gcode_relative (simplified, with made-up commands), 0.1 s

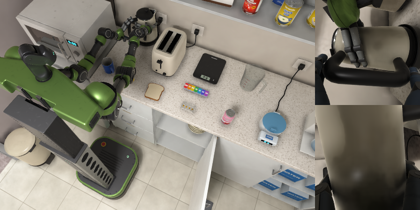R 928 31 1138, 79 46 -40, -48 87 6, 126, tips 0 -79 143, 12 77 144, -12 78 143. L 849 100 1127, 88 -47 -6, -6 2 -100, 126, tips 0 97 131, 12 -91 135, -12 -92 135. Camera -250 -678 2430, 41 22 -88, 45 -89 -1

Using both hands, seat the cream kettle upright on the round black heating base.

T1 G91 G1 X-0.2 Y0.4 Z-1.9 A0.0 B0.0 C0.0 S124.5
T2 G91 G1 X-0.3 Y-0.2 Z-1.3
T2 M100 (middle) 0.0 -1.2 -1.0
